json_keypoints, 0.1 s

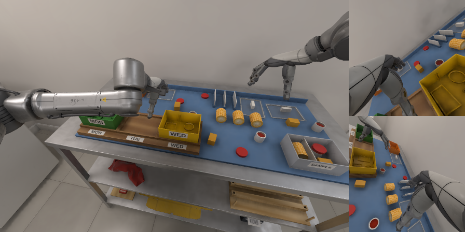R 589 -326 214, 0 0 -100, 82 57 0, 104, tips 9 -10 133, 25 112 135, 6 113 135, -11 113 131. L 625 60 126, 15 -4 -99, -95 28 -15, 104, tips 7 25 127, 25 -124 128, 6 -125 128, -11 -125 124. Base. Head 0 42. Camera 139 -1 495, 74 0 -67, 0 -100 0
{"right": {"points": [588.7, -326.0, 334.1, 538.3, -361.7, 214.1, 639.5, -290.7, 214.2], "thumb": [8.7, -10.1, 133.0], "index": [24.9, 112.3, 134.9], "middle": [6.5, 112.7, 135.3], "ring": [-11.4, 113.2, 131.3]}, "left": {"points": [607.5, 65.0, 244.2, 566.8, 77.3, 116.1, 683.8, 42.2, 135.2], "thumb": [7.0, 24.6, 126.6], "index": [24.7, -124.4, 127.6], "middle": [6.2, -124.9, 128.2], "ring": [-11.3, -125.3, 124.3]}, "base": [0.0, 0.0, 0.000], "head": [-0.002, 0.732]}

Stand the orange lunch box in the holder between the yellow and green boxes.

{"right": {"points": [588.9, -326.0, 334.0, 538.4, -361.9, 214.0, 639.7, -290.9, 214.0], "thumb": [8.8, -9.9, 133.1], "index": [24.9, 112.2, 134.9], "middle": [6.5, 112.7, 135.4], "ring": [-11.4, 113.1, 131.4]}, "left": {"points": [657.7, 93.5, 244.5, 614.3, 106.5, 117.3, 732.3, 73.2, 133.8], "thumb": [7.0, 22.9, 126.3], "index": [24.8, -124.0, 127.8], "middle": [6.3, -124.6, 128.4], "ring": [-11.4, -125.1, 124.2]}}
